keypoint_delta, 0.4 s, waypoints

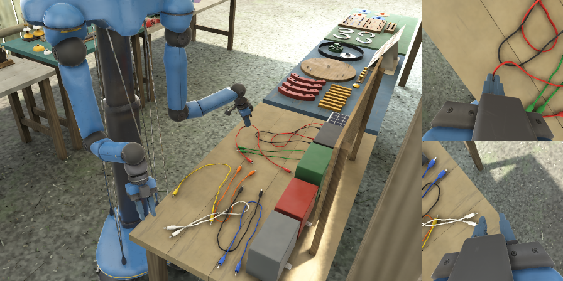R -189 936 887, 20 91 -35, -86 0 -50, 30. L 230 1015 1631, 31 94 14, 27 6 -96, 3. Base. Camera 1079, 2 57 82, 100 -4 0

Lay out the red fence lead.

R500500500 L495523522507501479492496531 B500500500
